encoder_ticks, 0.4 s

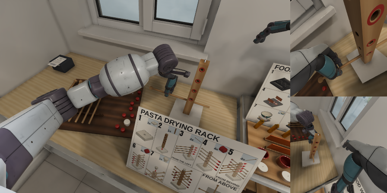R joints 109 66 -72 107 92 -68 2, 706 -295 425, 1 0 -100, 78 63 1, 119, tips 21 -44 130, 30 160 131, 5 160 132. L joints 73 30 -56 101 41 -89 45, 728 57 137, -21 4 -98, -96 16 21, 5, tips 21 -45 153, 33 -71 154, 9 -71 154. Torso joints 483. Base. Head 17 48. Camera 189 23 686, 64 19 -74, 29 -96 0
3292,2801,1234,3263,3096,1275,2068,119,21,-44,130,30,160,131,5,160,132,2884,2393,1411,3202,2510,1035,2555,5,21,-45,153,33,-71,154,9,-71,154,483,0,0,2048,2237,2592

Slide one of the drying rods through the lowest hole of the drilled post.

3294,2801,1235,3264,3096,1274,2070,119,21,-44,130,30,160,131,5,160,132,2897,2326,1384,3192,2478,1005,2599,0,21,-51,151,33,-68,153,9,-68,152,483,0,0,2048,2237,2592
